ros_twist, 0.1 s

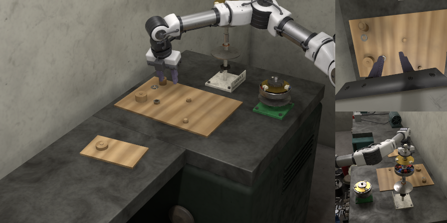R 804 -200 970, -11 -27 -96, -93 37 1, 43. Base. Camera 670 1452 1856, 7 -85 -52, -100 -7 -3

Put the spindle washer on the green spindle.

twist: {linear: {x: 0.124, y: -0.161, z: -0.075}, angular: {x: 0.00, y: 0.00, z: 0.00}}
gripper: {position: 0.043}
cmd_vel: {linear: {x: 0.000, y: 0.000}, angular: {z: 0.00}}
